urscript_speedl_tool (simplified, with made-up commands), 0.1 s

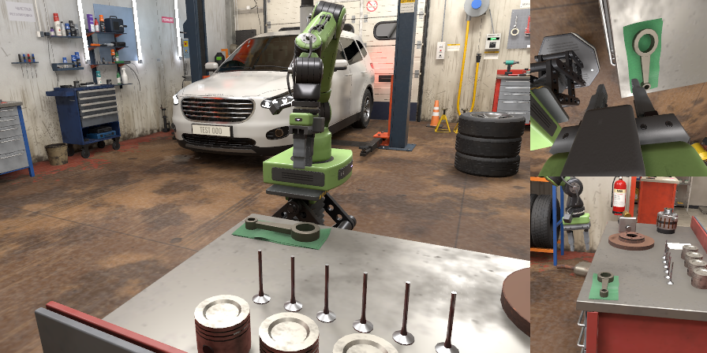R 87 258 977, -6 99 -12, -40 -14 -90, 46. Camera 410, -1 29 96, 100 3 0

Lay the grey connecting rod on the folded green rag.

halt
